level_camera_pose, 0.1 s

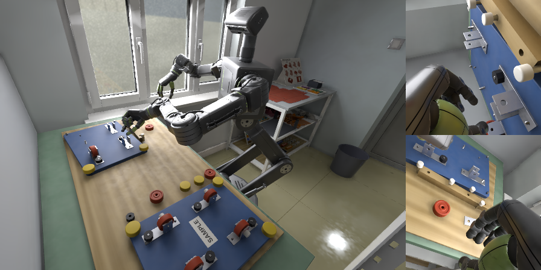R -184 391 1047, 1 100 -1, -88 0 -47, 27, tips 15 26 125, 21 67 125, 4 68 125, -12 68 122, -28 70 109. L -329 467 751, -54 57 -62, 75 -1 -66, 15, tips 15 -25 124, 16 -68 125, 6 -43 73, -10 -40 66, -21 -39 59. Base. Camera 565, 4 52 85, 100 -8 0
R454598512501600499412500453027t500500500i500500500m500500500r500500500l500500500 L418617438446557438575499434015t500500500i500500500m500500500r500500500l500500500 B500500500

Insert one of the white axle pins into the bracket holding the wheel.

R454598512501600499412500453026i500499500m500499500 L426618447447554435577499437017t499502501i499498501r500500501l501500500
